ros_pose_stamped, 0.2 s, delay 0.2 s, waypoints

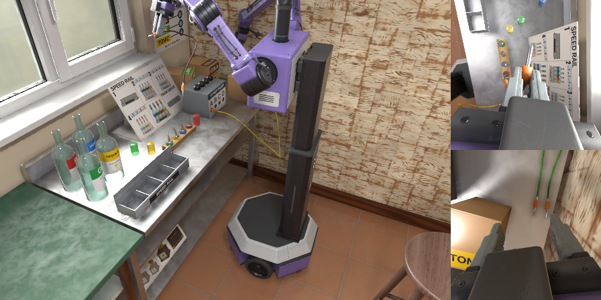R 428 -508 1012, 17 4 -98, 26 -97 0, 70. L 554 134 1299, 16 36 -92, 94 -35 3, 14. Base. Camera -299 1373 1737, 33 -74 -59, -92 -40 -1
right_pose: {position: {x: 0.4282, y: -0.5080, z: 1.0121}, orientation: {x: -0.988, y: -0.130, z: -0.087, w: 0.011}}
right_gripper: {position: 0.0699}
left_pose: {position: {x: 0.5543, y: 0.1339, z: 1.2986}, orientation: {x: -0.803, y: -0.561, z: -0.173, w: 0.102}}
left_gripper: {position: 0.0142}
base: {forward: 0.0000, left: 0.0000, turn_left: 0.000}

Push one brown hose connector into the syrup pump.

right_pose: {position: {x: 0.4276, y: -0.5083, z: 1.0117}, orientation: {x: -0.989, y: -0.122, z: -0.088, w: 0.012}}
left_pose: {position: {x: 0.4593, y: 0.0708, z: 1.3111}, orientation: {x: -0.879, y: -0.433, z: -0.195, w: 0.048}}
left_gripper: {position: 0.0000}
